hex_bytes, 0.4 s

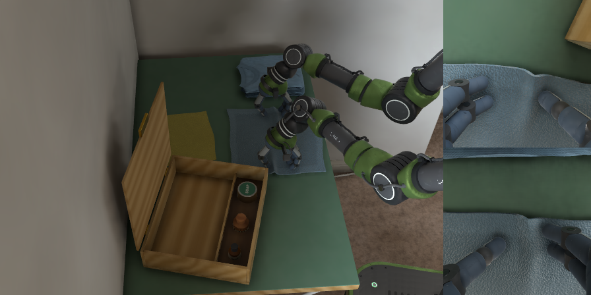R 144 1330 1335, 0 100 0, 99 0 16, 41, tips 0 -21 146, 12 35 147, -12 40 146. L 153 1330 1110, 0 100 0, -100 0 -6, 51, tips 0 32 145, 12 -39 146, -12 -33 147. Base. Camera 1349, -1 75 66, 100 1 0

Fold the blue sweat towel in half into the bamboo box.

800800800800800800FFF8009147738007027BF8006FC7C97F97FD7F9800800800FFF8006F57A48008EE7CB8008E47C2800800800
